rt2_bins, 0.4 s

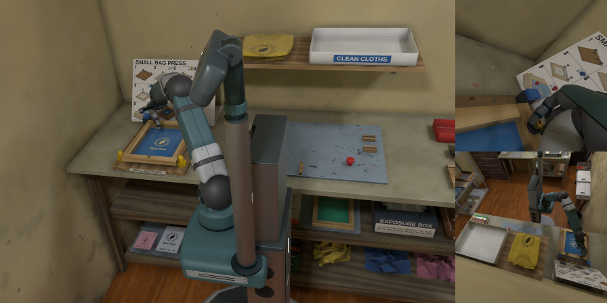R 488 -548 78, 4 -6 -100, 60 -80 7, 43, tips 15 4 123, 15 82 124, 6 44 75. Base. Camera -243 925 1004, 22 -79 -57, -97 -22 -7

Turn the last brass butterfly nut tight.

0 126 114 128 128 129 125 128 128 128 128 128 132 127 128 128 128 128 128 128
